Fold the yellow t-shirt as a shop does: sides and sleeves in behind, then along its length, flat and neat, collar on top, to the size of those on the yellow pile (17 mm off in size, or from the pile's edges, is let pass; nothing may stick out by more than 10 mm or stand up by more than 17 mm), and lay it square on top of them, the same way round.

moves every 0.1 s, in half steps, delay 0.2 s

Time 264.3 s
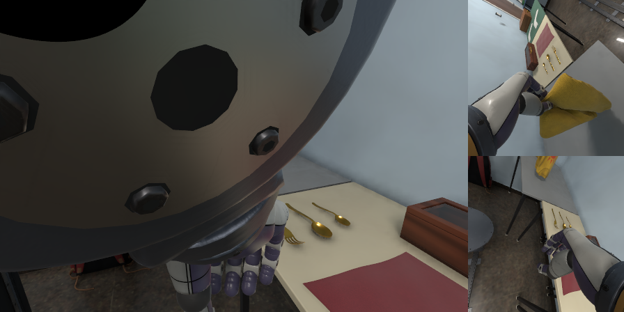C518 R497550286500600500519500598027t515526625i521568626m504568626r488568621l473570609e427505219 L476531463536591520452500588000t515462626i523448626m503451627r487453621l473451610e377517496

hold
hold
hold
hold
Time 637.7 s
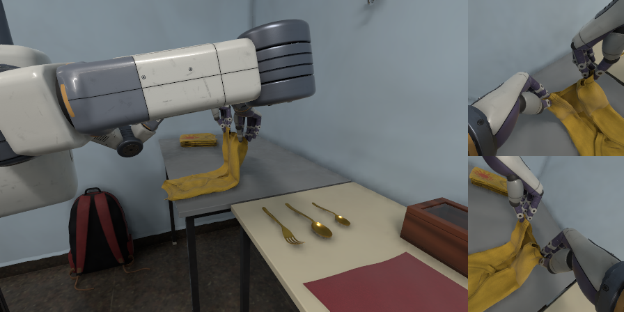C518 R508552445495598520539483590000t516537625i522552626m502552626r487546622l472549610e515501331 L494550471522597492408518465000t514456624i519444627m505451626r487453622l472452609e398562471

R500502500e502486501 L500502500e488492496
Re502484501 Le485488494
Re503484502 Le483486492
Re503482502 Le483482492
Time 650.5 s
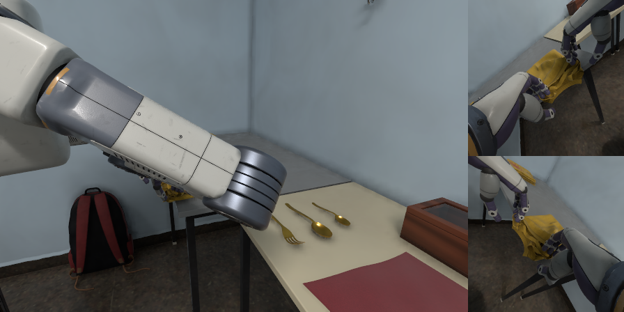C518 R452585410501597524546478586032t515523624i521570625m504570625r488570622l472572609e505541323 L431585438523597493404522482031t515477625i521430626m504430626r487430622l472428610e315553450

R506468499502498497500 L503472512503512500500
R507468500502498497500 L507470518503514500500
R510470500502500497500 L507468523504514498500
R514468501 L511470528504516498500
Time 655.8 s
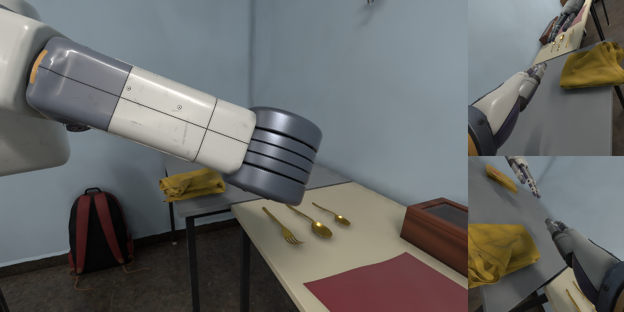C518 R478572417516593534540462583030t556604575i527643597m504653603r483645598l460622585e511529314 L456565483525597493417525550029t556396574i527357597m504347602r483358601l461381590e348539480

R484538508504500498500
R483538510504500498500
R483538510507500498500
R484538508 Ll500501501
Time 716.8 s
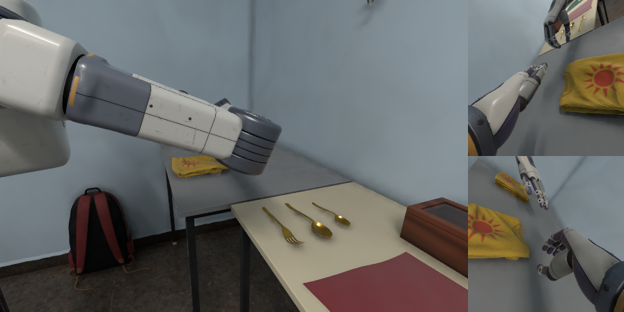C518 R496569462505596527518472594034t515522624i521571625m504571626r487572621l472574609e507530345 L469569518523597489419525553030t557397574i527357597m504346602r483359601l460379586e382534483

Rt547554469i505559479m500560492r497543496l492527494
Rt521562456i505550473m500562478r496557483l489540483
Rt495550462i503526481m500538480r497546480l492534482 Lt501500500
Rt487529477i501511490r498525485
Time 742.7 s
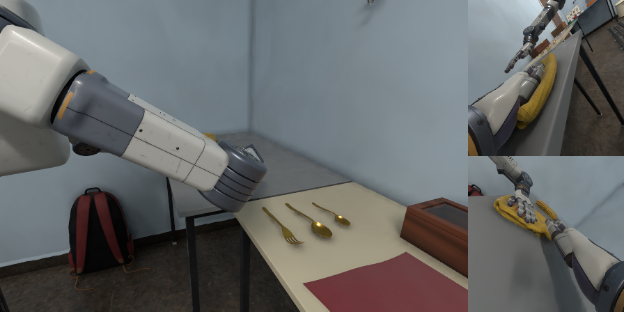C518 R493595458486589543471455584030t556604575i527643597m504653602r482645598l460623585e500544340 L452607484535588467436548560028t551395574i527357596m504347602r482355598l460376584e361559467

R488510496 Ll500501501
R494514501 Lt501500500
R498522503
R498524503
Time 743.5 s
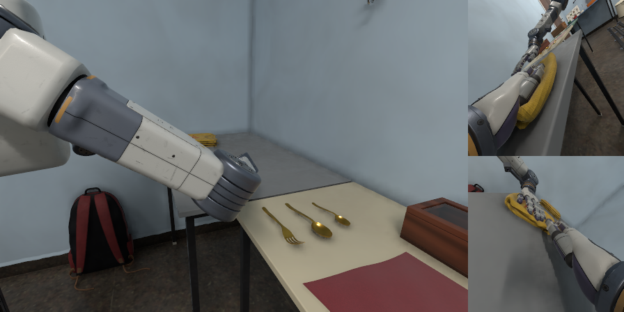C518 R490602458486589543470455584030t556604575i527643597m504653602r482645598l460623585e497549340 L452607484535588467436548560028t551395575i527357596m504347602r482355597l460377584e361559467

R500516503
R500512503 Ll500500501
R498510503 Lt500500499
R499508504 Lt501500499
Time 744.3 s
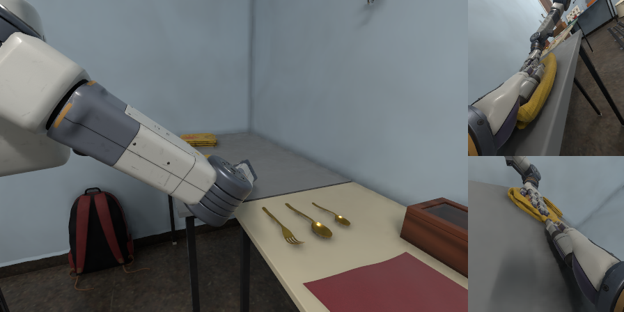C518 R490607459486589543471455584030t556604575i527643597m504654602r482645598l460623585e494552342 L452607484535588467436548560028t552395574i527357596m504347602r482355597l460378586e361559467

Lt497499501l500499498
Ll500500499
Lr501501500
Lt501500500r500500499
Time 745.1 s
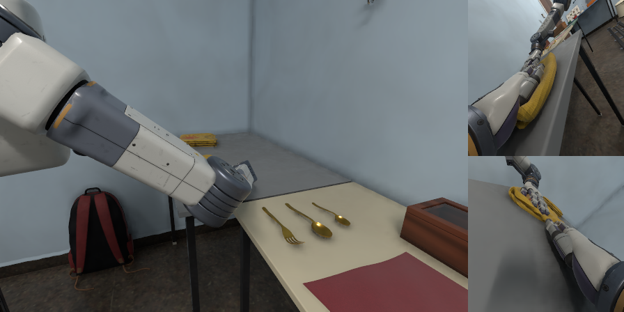C518 R490607459486589543471455584030t556604575i527643597m504654602r482645598l460623585e493552342 L452607484535588467436548560028t551395574i527357596m504347602r483354596l460378587e361559467

Lr500502503l499496493
Ll499496493
Lr500502502l499496491
Ll499496491
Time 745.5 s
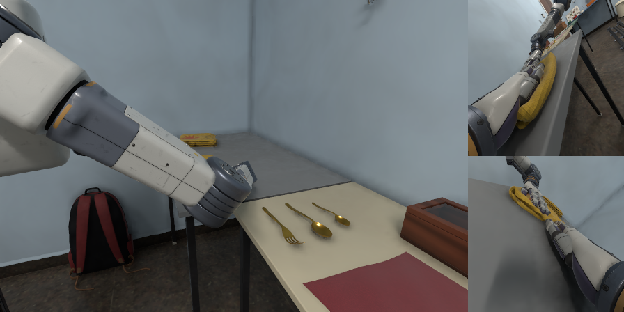C518 R490607459486589543471455584030t556604575i527644596m504654602r482645598l460623585e493552342 L452607484535588467436548560028t551395574i527357596m504347602r483356598l460376583e361559467

Ll500501500
Ll501502504
Ll501503506
Lr500501502
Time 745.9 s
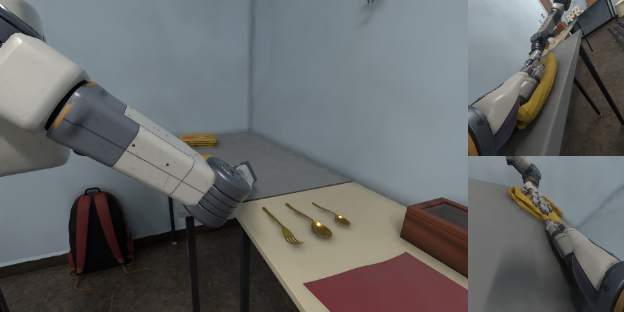C518 R490607459486589543471455584030t556604575i527644596m504654602r482645598l460623585e493552342 L452607484535588467436548560028t551395574i527357596m504347602r482356598l459374579e361559467

Ll500503504
hold
hold
Rm500499501
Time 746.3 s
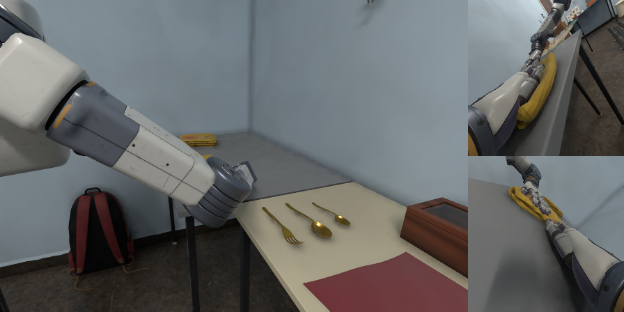C518 R490607459486589543471455584030t556604575i527644596m505654602r482645598l460623585e493552342 L452607484535588467436548560028t551395574i527357596m504347602r482355598l460377584e361559467

Lr500501501l501500501
Ri500500501
hold
hold
hold
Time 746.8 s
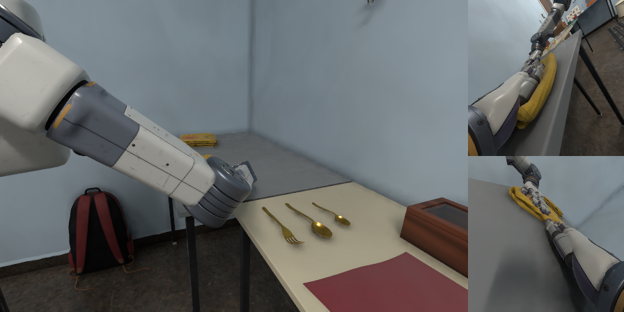C518 R490607459486589543471455584030t556604575i527644597m504653602r482645598l460623585e493552342 L452607484535588467436548560028t551395574i527357596m504347602r482355598l460377585e361559467

Ll500501500
hold
Ri500500499
hold
Ri500500498m500499502
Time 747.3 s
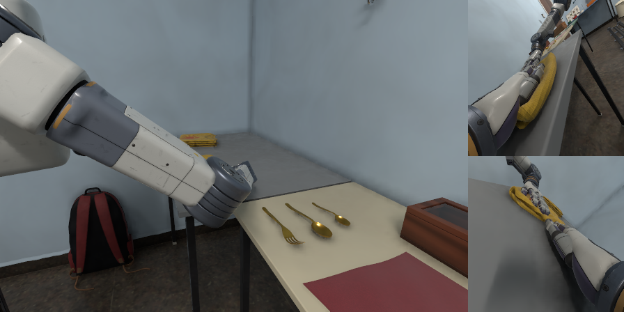C518 R490607459486589543471455584030t556604575i527644597m504653602r482645598l460623585e493552342 L452607484535588467436548560028t551395574i527357596m504347602r482355598l460377585e361559467

Ri500500498 Lr500502501
Ri500500498
Ri500500497m501499501 Lr500501500
Ri500501496
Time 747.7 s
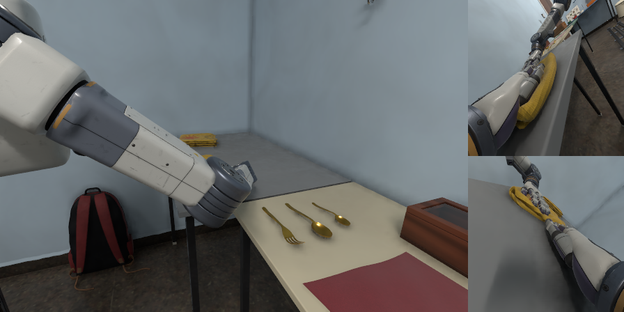C518 R490607459486589543471455584029t556604575i527642600m504653602r482645598l460623585e493552342 L452607484535588467436548560028t551395574i527357596m504347602r482356598l460377585e361559467

Ri500504492m501499500 Lr500501501
Ri500504494
Ri500502500 Lr500501502l500500501
Ri500501501
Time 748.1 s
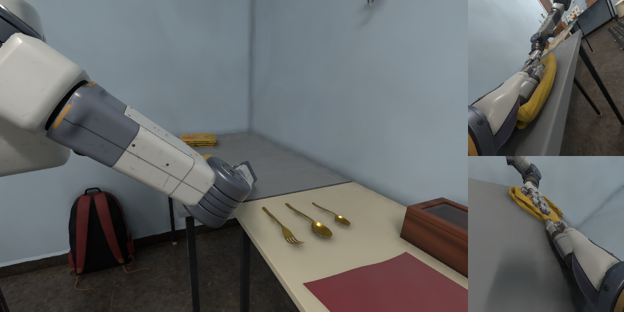C518 R490607459486589543471455584030t556604575i527644594m505653602r482645598l460623585e493552342 L452607484535588467436548560028t551395574i527357596m504347602r482355597l460377585e361559467

Ri500499503
Ri500498503
hold
hold
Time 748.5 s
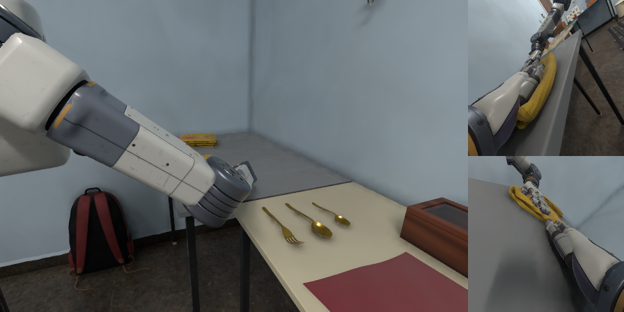C518 R490607459486589543471455584031t556604575i527645595m505653602r482645598l460623585e493552342 L452607484535588467436548560028t551395574i527357596m504347602r482355597l460377585e361559467

Ri500499501
Rm499500500
hold
Lr500502502l500501501
hold
Rm501500500
Lr500501502l501501500
Rm501500501
hold
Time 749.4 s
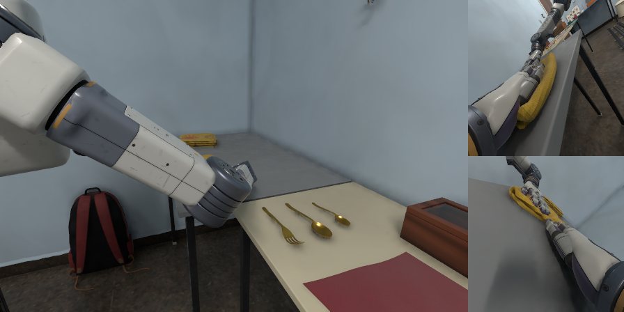C518 R490607459486589543471455584030t556604575i527644597m504653601r482645598l460623585e493552342 L452607484535588467436548560028t551395574i527357596m504347602r482355597l460378586e361559467

hold
Lr500501501
Ll500501501
hold
Ll500500501
Rm500499500
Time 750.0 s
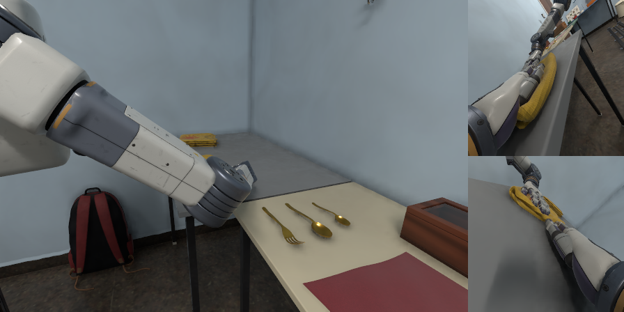C518 R490607459486589543471455584030t556604575i527644597m505654602r482645598l460623585e493552342 L452607484535588467436548560028t551395574i527357596m504347602r482355598l460378585e361559467

Ll500500501
hold
hold
hold
Lr500502501
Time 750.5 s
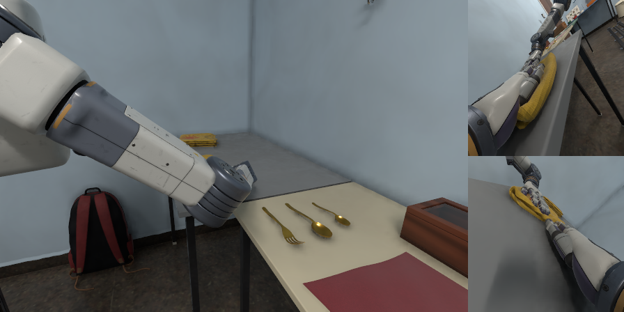C518 R490607459486589543471455584030t556604575i527644597m504653602r482645598l460623585e493552342 L452607484535588467436548560028t551395574i527357596m504347602r482355598l460377586e361559467

L500500500500502500500
L500494500500504500500
R499502502 L498486499500506500500
L497478500500508500500l500500499
R500502500m500500501 L494474501500510500500
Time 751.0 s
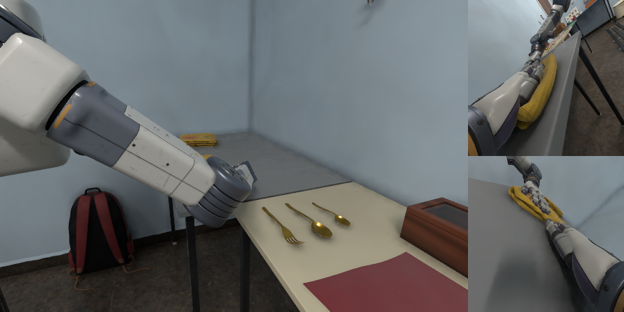C518 R490607459486589543471455584030t556604575i527644597m504653602r482645598l460623585e493552342 L452605484535588467437548561028t551395574i527357596m504347602r482356598l460378586e361559467

R500504500 L493474500500510500500t503501500r500499500
L491478498499510502500t504501500
R500502500 L487478498499512502500t504501500r500499499e498486513
L484480498500512500500e495486514
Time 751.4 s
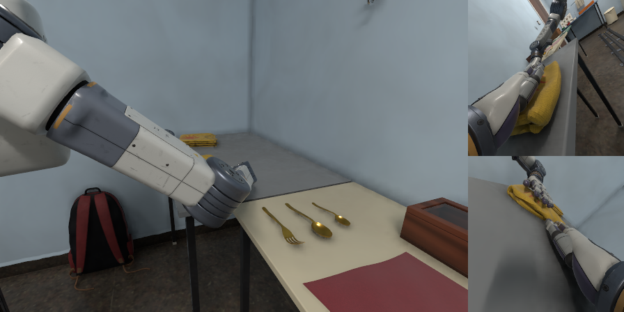C518 R490608459486589543471455584030t556604575i526644597m504654602r482645598l460623585e493552342 L450601484532588465441548565028t552395574i527357596m504347602r482356598l460378585e362557469

R500502500 L484484498500512500500
R500504500 L482490497500514500500t501500500
L482494497500514500500
L481498498500512500500t501500500
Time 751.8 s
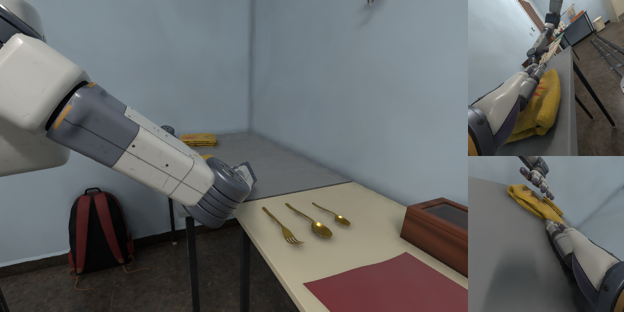C518 R490608459486589543471455584030t556604575i527644597m504654602r482645598l460623585e493553342 L447597483529588462447548570029t556396574i527357596m504347602r482356597l460378585e361555471

Ri501499501 L482502497500512500500t497499500
L484504498498512499500t497499500
Rm500499501 L488508499500512500500t501500500
L491512498499510502500t501500500
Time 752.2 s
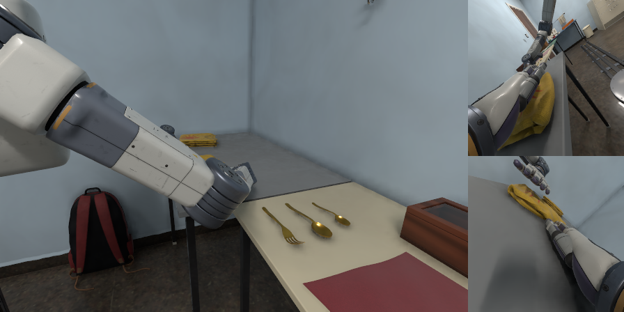C518 R490608459486589543471455584030t556604575i527644597m504654602r482645598l460623585e492553342 L442597482525588459455548575029t554396574i527357596m504347602r482356597l460378585e361554472

L492514497499510502500
L494514498500510500500t501501500
Ri500499501 L497514500500508500500
Rm500498501 L499514502500506500500t499500500
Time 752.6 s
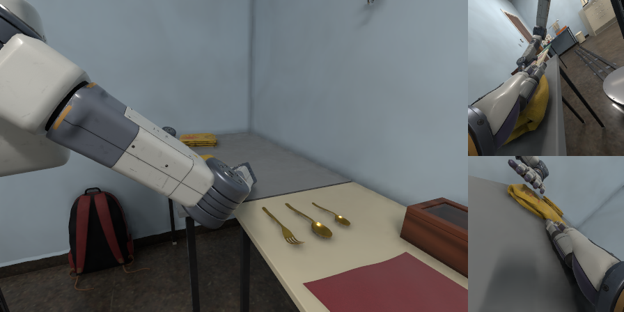C518 R490608459486589543471455584030t556604575i527644597m504654602r482645598l460623585e492553342 L440599481522588457461548579029t556396574i527357596m504347602r482356597l460378585e364553473

L500516500t499500500
L501520498
R500502500 L500520500
L500516500
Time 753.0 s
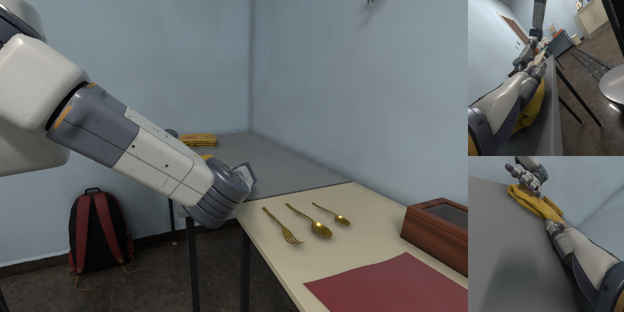C518 R490608459486589543471455584030t556604575i527643597m504653602r482645598l460623585e492553342 L440603481520588456463548579029t555396574i527357596m504347602r482356597l460378585e367554472

Rm501499502 L500514500
Ri499499501 L500512500
Rm501499502 L499510502
L500508500
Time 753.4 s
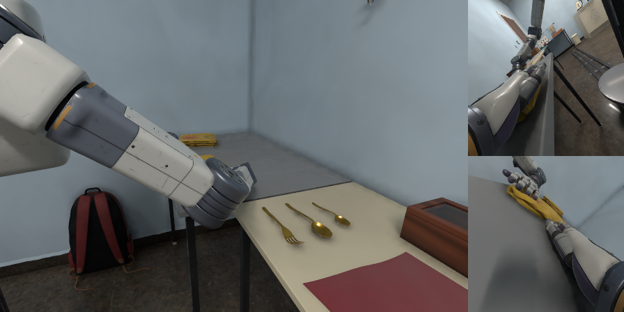C518 R490608459486589543471455584030t556604575i527643597m504653602r482645598l460623585e492553342 L440606481520588456463548580029t555396574i527357596m504347602r482356597l460377585e368554472

L500506500l500500501
L498506499
hold
L500504500
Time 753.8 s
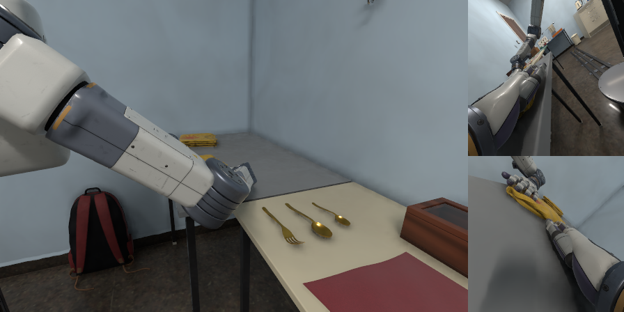C518 R490608459486589543471455584030t556604575i526643597m504653602r482645598l460623585e492553342 L440607481521588456463548580029t555396574i527357596m504347602r482355597l460377585e369555471

Rm500499501
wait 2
Ri501500500
Ll500501501
hold
Rm501500501
Lt499499500m501500500
Lt498499500l500501501
Lt497499500
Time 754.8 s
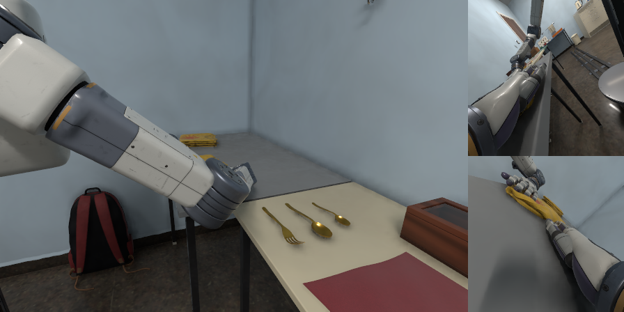C518 R490608459486589543471455584030t556604575i527644596m504654602r482645598l460623585e492553342 L440608481521588456463548580030t555396574i527357596m504347602r482355597l460377585e369555471

Rm500499501 Lm500500501
Rm500499500
Lt499500500
Ri500499501
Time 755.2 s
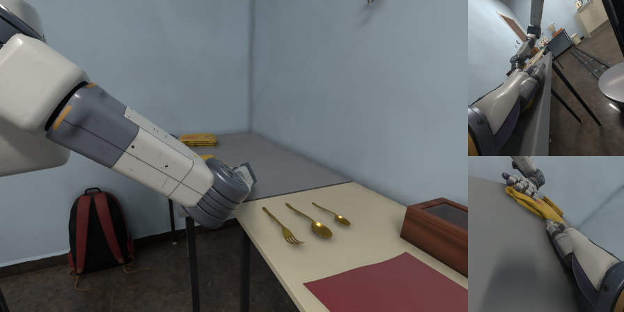C518 R490608459486589543471455584030t556604575i527644596m505654602r482645598l460623585e492553342 L440608481521588456463548580029t552395574i527357596m505346601r482355597l460377585e369555471

Lm500501500
Lt499499500
Ri499500501 Lm500500499
Lt499500500m499500499
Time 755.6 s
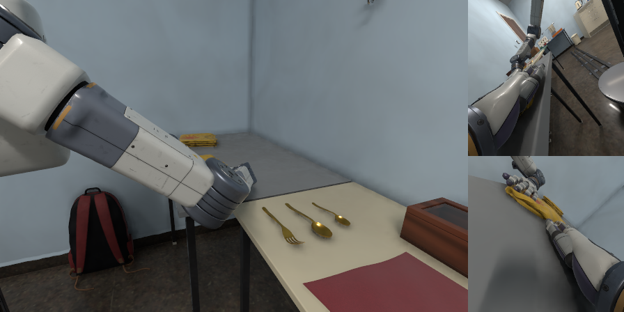C518 R490608459486589543471455584030t556604575i527643597m505654601r482645598l460623585e492553342 L440608481521588456463548580028t552395574i527357596m505347603r482355597l460377585e369555471

Rm500499501 Lt500501500m499500498
Ri500499500 Lt501501500m500500498
Ri500501499 Lt501500500m500500497
Ri500500499 Lt498499500m500499496
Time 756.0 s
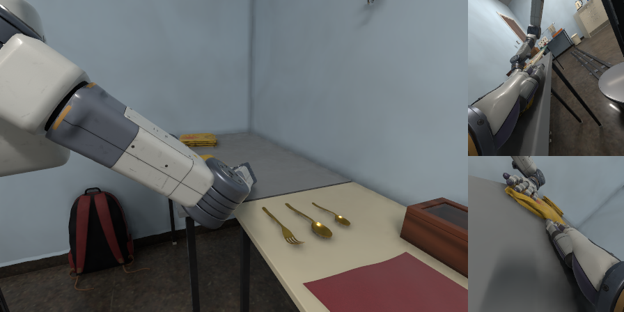C518 R490608459486589543471455584030t556604575i526644597m505654601r482645598l460623585e492553342 L440607481521587456464548579027t551395574i527357596m504348605r482355597l460377585e369555471

Ri500499501m500499501 Lt498499500m500497492
Rm500499502 Lt500500499m500496492
Lt501500500m500499500
hold
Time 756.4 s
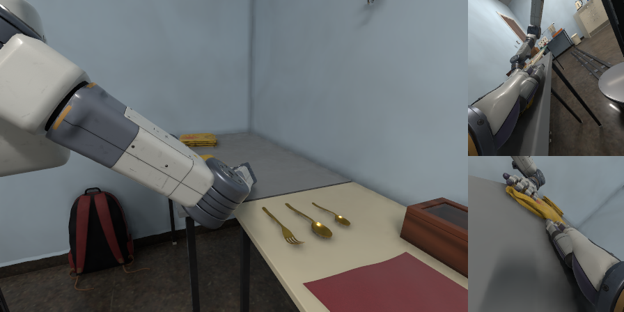C518 R490608459486589543471455584030t556604575i527644596m505653601r482645598l460623585e492553342 L440608481521588456463548580028t550395574i527357596m504346599r482355597l460377585e369555471

Lt499500500m500502505
Lt500501500m500503504
Rm499499501 Lm500501502
Lt499500501
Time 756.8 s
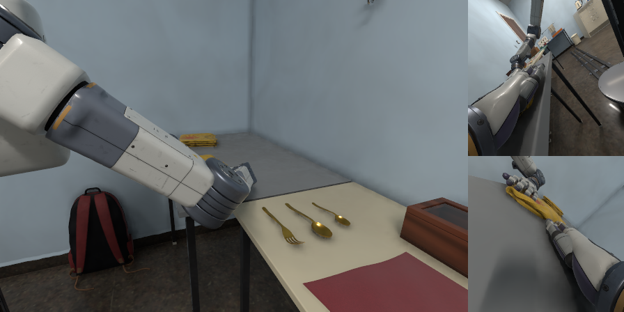C518 R490608459486589543471455584030t556604575i526643597m505653602r482645598l460623585e492553342 L440608481521588456463548580028t551395574i527357596m504346600r482355597l460377585e369555471

Lt501500500
hold
Lt501500500
Ri501499501m500499501
Lt498499500
Lt499500500
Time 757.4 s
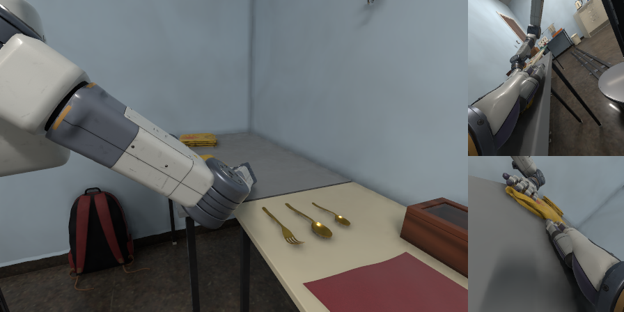C518 R490608459486589543471455584030t556604575i527643597m504653602r482645598l460623585e492553342 L440608481521588456463548580028t551395574i527357596m504346601r482355597l460377585e369555471

hold
Lm500500501
Lt499500500l501500501
Rm501500501 Lt499499500m500501501
hold
Ri499500500 Ll500500499
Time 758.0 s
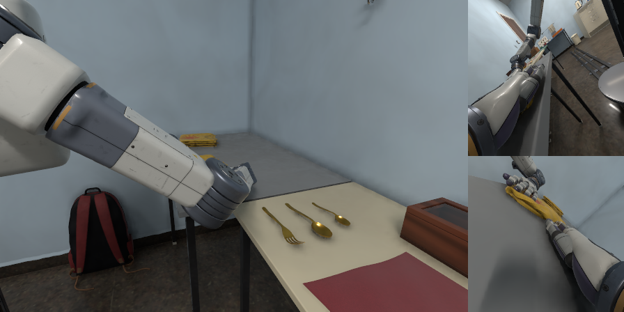C518 R490608459486589543471455584030t556604575i527643597m504653602r482645598l460623585e492553342 L440608481521588456463548580028t550395574i527357596m504346602r482355597l460377585e369555471

Ri499500500m500500499 Lt501501500
Rm500501498
Lt502501500l499500499
Ri501500500m500501498 Lt500499500l499499498
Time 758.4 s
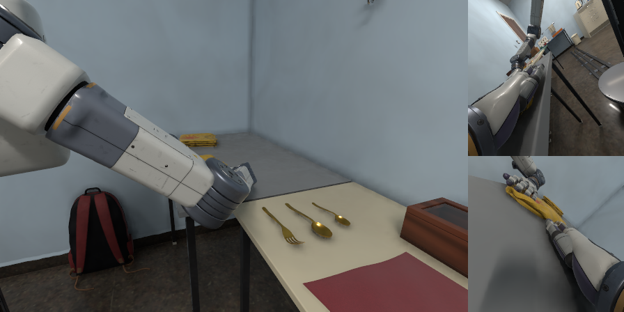C518 R490608459486589543471455584030t556604575i526643597m505653603r482645598l460623585e492553342 L440608481521588456463548580028t550395574i527357596m504347602r482355597l461377586e369555471

Lt501500500
Rm500501497
Rm500501497 Ll499498497
Rm500501496 Ll499498496
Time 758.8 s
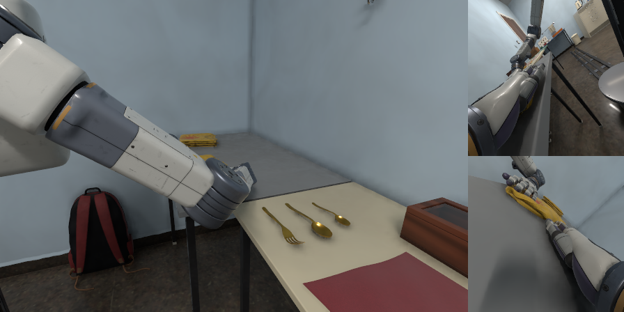C518 R490608459486589543471455584030t556604575i527643597m505653603r482645598l460623585e492553342 L440607481521588456463548579028t552395574i527357596m504347602r482355597l460378586e369555471

Rm500502495 Ll499498496
Rm500504493 Ll500498495
Rm499502496 Lt499500500l500497494
Rm500498503 Ll499497493
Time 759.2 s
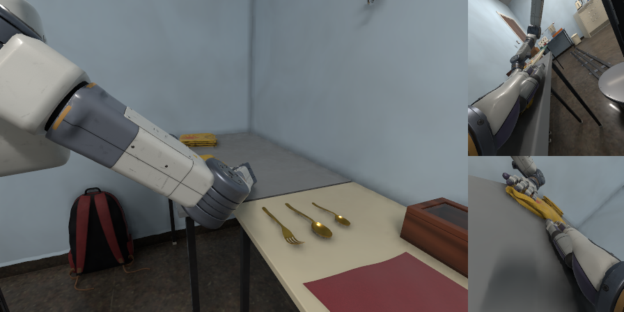C518 R490608459486589543471455584031t556604575i527644596m505655598r482645598l460623585e492553342 L440608482521588456463548580028t552395574i527357596m504347602r482355597l460377585e369555471

Ri500500501m500498504 Ll499496492
Rm500499503 L500502500t499500500l499497493
Ri499499501m500499502 Lt501500500l500500501
Lt501500500l501503505
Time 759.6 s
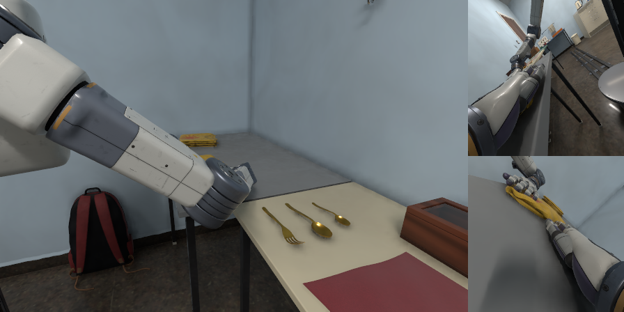C518 R490608459486589543471455584031t556604575i527644596m504655600r482645598l460623585e492553342 L440608481521588456463548580028t551395574i527357596m504347602r482355597l459373579e369555471

Ll501504506
Lt499500500r500500501l501503505
Rm500499502 Lt499500500l500502504
hold
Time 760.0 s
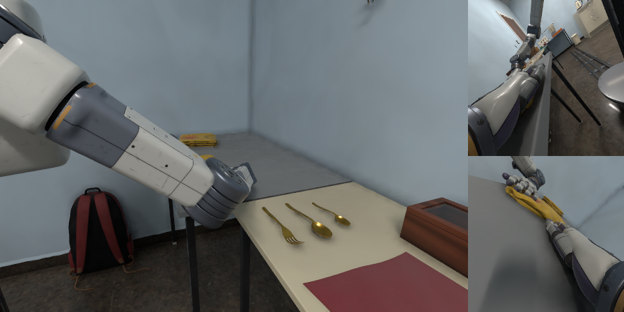C518 R490608459486589543470455584030t556604575i526643597m504654601r482645598l460623585e492553342 L440608481520588456463548580028t552395574i527357596m504347602r482355597l460376582e369555471

Lt499499500l500502503
Ri501500500m500498502 Ll500501501
R502500501m500499501 L500500500t499500500
R502494501497504500500m500499501 L500494500502496501500t501501500l500500499
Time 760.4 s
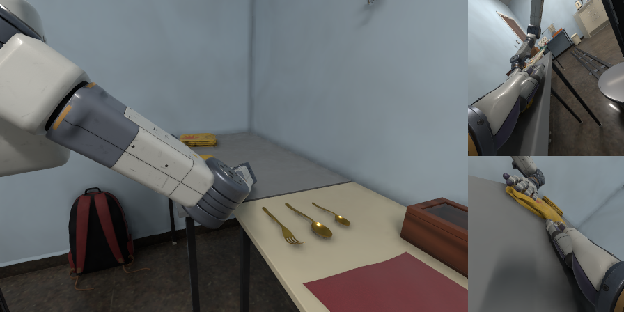C518 R490608459486589543470455584030t556604575i526643597m504654602r482645598l460623585e492553342 L440608482521588456463548580028t551394574i527357596m504347602r482355597l460377585e369555471

R499486502497506500500 L500486500503492502500l501500499
R499480502497508500500 L502480501505492504500t502500500l500499498
R500478500496508499500m500500499e528466496 L502474504505490504500t504501500
R502474501496510499500e534456498 L504472505503488502500t503500500
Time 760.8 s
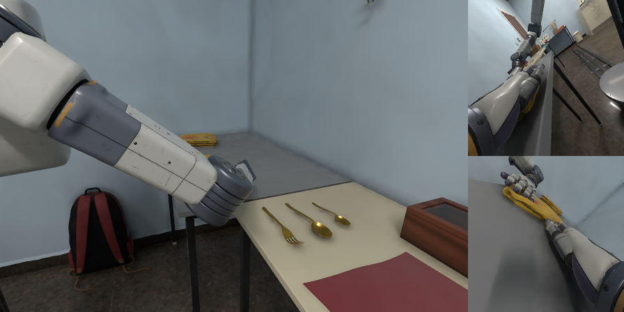C518 R490606459487590542474456586030t556604575i527643597m504653603r482645598l460623585e495550342 L440605482521589459459546579028t552395574i527357596m504347602r482355598l461379588e365555471

R502474501496510499500e534452501 L506470509503488502500t503501500
R500472503496510499500e535442507 L509468512505488504500
R500470503496512499500 L510468513505486504500
R500474503497510500500 L509472514503488502500
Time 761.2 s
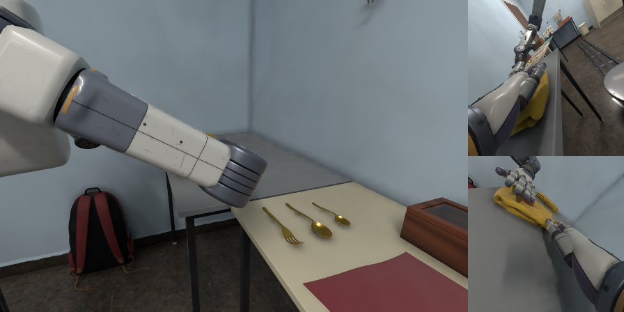C518 R490600459491591540480459589030t556604575i527643597m504653602r482645598l460623585e502540342 L441599484522591464451542576029t555396574i527357596m504347602r482355598l461379588e360553472

R497478500496506502500e520442517 L509478514503490502500
R497480500496508502500e507484498 L509478514504490501500l500498497
R503474502497510500500 L513474520504488501500
R506470502496514499500 L518470526505486504500
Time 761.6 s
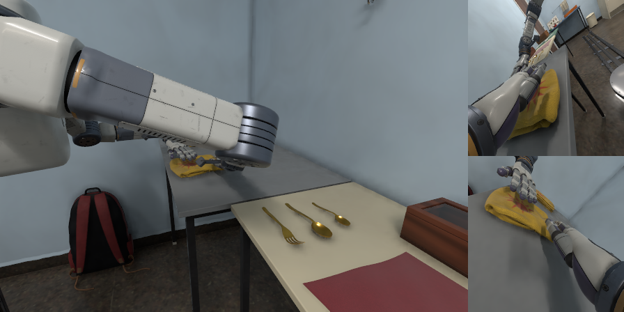C518 R490595460493592538485461591030t556604575i527643597m504653602r482645598l460623585e507528345 L443594486523592468445539573029t555396574i527357596m504347602r482355598l461379588e358552473

R506466505496514499500 L523466533506486505500
R506466505496514499500 L525466537506484505500e511478518
R507464508496514499500 L527468541505484504500
R507466508494514498500 L530468543506484502500
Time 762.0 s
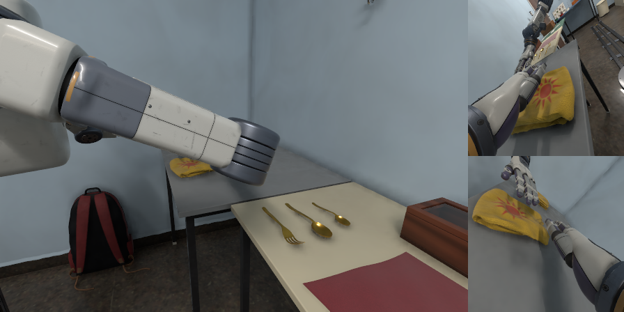C518 R492588460497593536495464593030t556604575i527643597m504653602r482645598l460623585e505534341 L448586494524594475435534568029t555396574i527357596m504347602r482355598l461379588e359548476

R505468506496512499500 L532470544508486503500
R506468505496512499500 L532470547506486505500
R505470506496512499500 L532474547505486504500
R507470508496510499500 L531476546506488502500
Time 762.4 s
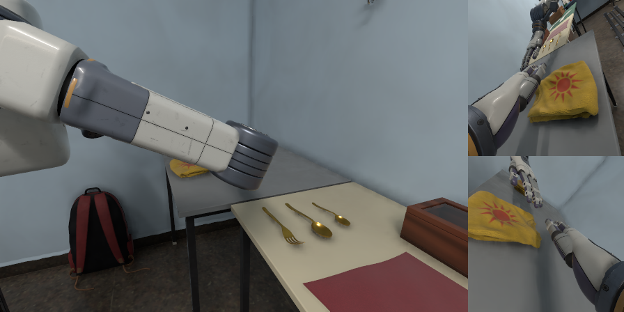C518 R493581461501595532504468595030t556604575i527643597m504653602r482645598l460623585e505535342 L454580504523595481427530562029t555396574i527357596m504347602r482355598l461379588e366544480

R505472506496510499500 L529476545506488502500
R505474506497510500500 L530478543505488504500
R504480505497508500500 L528482539503490502500
R505482504497506500500 L523484535504492501500
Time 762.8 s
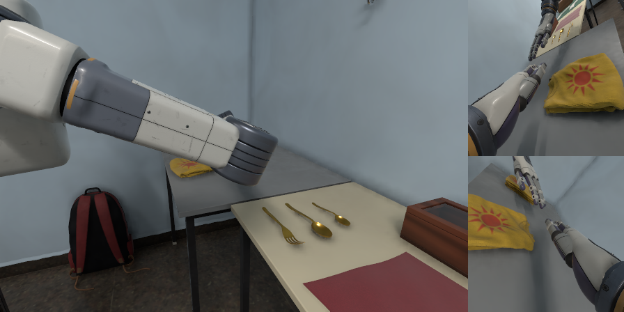C518 R495575463503596529512470595030t556604575i527643597m504653602r482645598l460623585e505534344 L461575514523596487421526555029t555396574i527357596m504347602r482355598l461379588e374539482

R503488502498504499500 L516490522l499498497
hold
hold
R500500500
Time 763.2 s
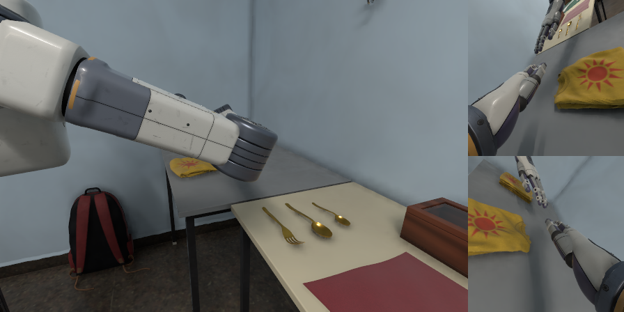C518 R495572463505596528515472595030t556604575i527643597m504653602r482645598l460623585e505533345 L465572519523597489419525553029t555396574i527357596m504347602r482355598l461379588e379536483

L499500502
R499500504 L498500503
R495500506 L494500505500498500500 B500500498
R492500507500498500500 L488500506 B500500495
